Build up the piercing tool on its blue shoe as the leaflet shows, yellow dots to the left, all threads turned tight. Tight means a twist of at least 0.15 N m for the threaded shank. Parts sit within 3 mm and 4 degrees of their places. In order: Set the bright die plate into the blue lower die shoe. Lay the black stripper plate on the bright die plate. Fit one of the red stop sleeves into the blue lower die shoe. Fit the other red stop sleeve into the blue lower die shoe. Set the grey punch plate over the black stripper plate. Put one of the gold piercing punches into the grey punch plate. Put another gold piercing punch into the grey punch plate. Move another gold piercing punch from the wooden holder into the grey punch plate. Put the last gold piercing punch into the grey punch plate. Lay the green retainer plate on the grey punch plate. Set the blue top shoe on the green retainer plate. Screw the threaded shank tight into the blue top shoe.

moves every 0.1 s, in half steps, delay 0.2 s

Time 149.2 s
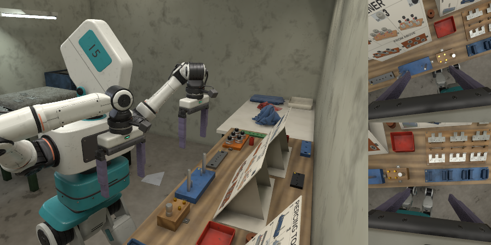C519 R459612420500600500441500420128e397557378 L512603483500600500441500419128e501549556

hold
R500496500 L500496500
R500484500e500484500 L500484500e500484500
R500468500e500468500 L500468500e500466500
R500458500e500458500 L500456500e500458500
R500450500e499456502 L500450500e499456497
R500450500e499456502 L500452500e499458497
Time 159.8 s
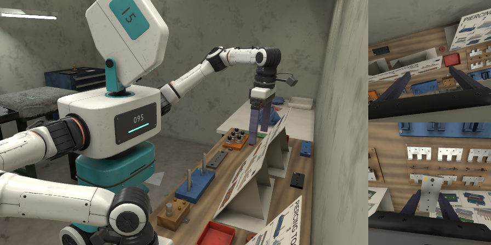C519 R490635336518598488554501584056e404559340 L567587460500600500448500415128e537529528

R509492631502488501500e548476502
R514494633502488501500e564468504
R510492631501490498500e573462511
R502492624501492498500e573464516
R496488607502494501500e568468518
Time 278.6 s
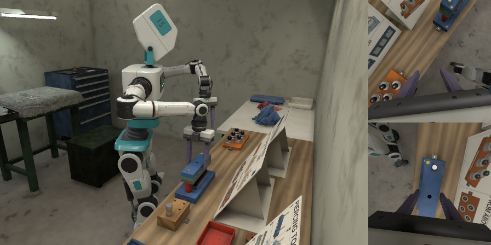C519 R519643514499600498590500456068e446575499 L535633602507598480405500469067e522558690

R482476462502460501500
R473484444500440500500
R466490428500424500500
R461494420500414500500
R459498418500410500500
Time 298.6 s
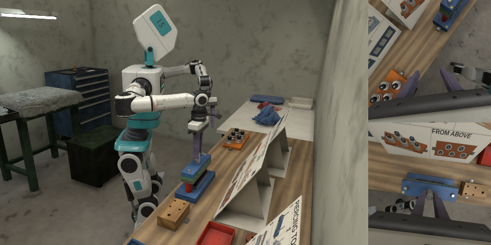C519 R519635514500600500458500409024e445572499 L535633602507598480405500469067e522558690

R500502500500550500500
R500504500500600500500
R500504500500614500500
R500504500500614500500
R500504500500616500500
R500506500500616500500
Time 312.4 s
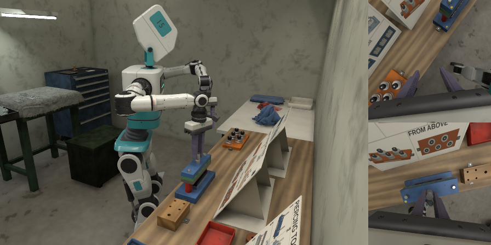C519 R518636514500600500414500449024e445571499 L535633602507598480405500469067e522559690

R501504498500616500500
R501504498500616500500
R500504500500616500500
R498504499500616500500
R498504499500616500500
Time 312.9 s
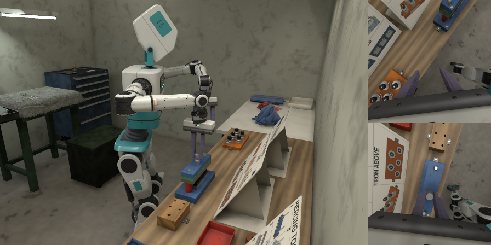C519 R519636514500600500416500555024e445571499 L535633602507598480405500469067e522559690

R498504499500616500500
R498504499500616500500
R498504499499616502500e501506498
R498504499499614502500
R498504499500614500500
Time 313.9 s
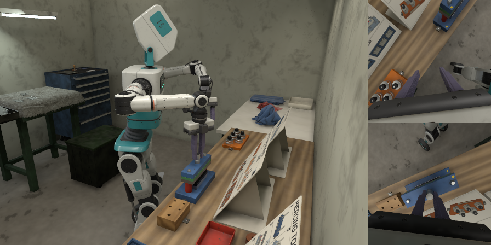C519 R519636514500600500597500524025e445571499 L535633602507598480405500469067e522559690

R499504497500620500500
R498504499500620500500
R500502500500618500500
R500502500502612501500
R498502499501570498500
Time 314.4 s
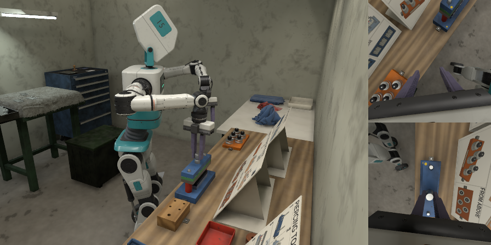C519 R519636514499600500572500431024e445572499 L535633602507598480405500469067e522559690

R498502499500526500500
hold
hold
R498502499500502500510
R498502499500502500509
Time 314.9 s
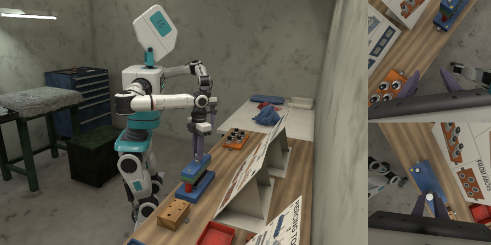C519 R519636514500600500548500412024e445571499 L535633602507598480405500469067e522559690

hold
hold
hold
hold
hold
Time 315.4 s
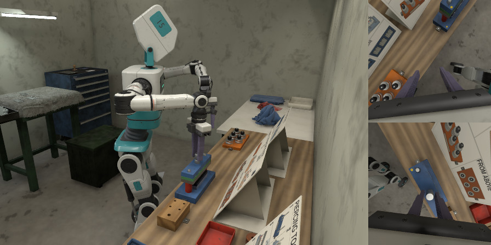C519 R518636514500600500548500412033e445570500 L535633602507598480405500469067e522559690

hold
R502488501
R502472501
R500454500500498500500
R498440499499496502500
R494434494499488502500
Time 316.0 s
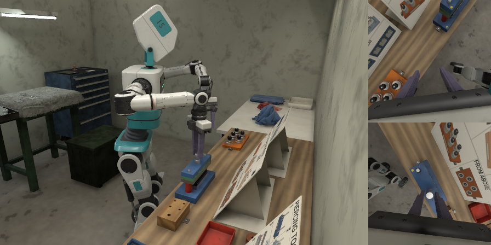C519 R519630514500600500548500412033e445571499 L535633602507598480405500469067e522559690

R485438484500480500500
R468452471500476500500e468470501
R450466457500472500500
R434480442502466501500
R422488432499462502500
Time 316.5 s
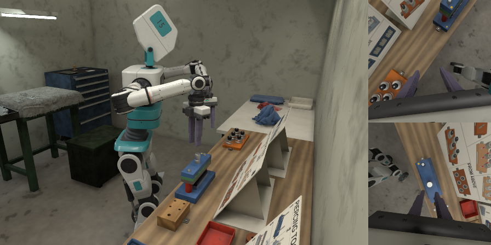C519 R512616508500600500564500423033e439565500 L535633602507598480405500469067e522559690

R427488436500464500500
R439490446500470500500
R457494461500480500500
R475496476499488502500
R489498490499494502500
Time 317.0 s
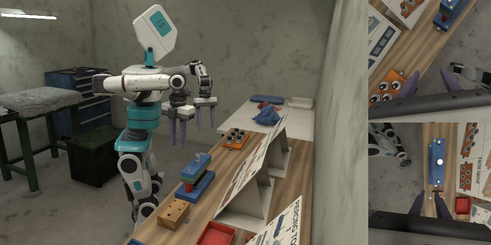C519 R494613492500600501584500445033e421553506 L535633602507598480405500469067e522559690

hold
hold
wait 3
R502500501
hold
hold
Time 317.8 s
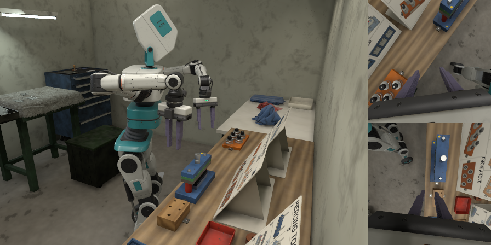C519 R493613491500600500585501447033e420553506 L535633602507598480405500469067e522559690

hold
hold
hold
hold
hold
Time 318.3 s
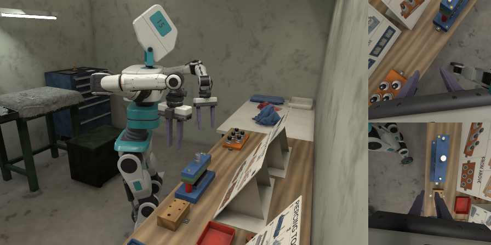C519 R493613491500600500585501447033e421553506 L535633602507598480405500469067e522559690

hold
hold
hold
hold
hold
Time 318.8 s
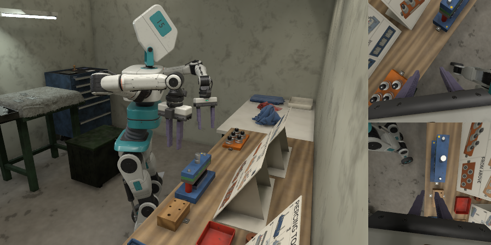C519 R493613491500600500585501447033e421553506 L535633602507598480405500469067e522559690

done
